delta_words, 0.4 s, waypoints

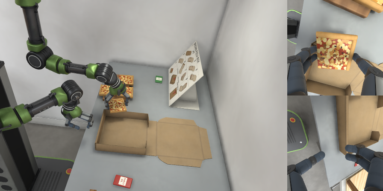R -210 917 814, 46 89 -3, 89 -46 -5, 45, tips 0 -32 130, 12 31 131, -12 31 131. L -63 916 997, 0 100 1, 97 0 26, 88, tips 0 53 146, 12 -52 147, -12 -53 147. Base. Camera 1828, 6 64 76, 100 -9 0

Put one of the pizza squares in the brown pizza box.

R right 0 open 1t500500500i500500500m500500500 L right 18 down 25 near 76 tipnear 1 cw 18 close 15t500497500i500502500m500502500 B500500500
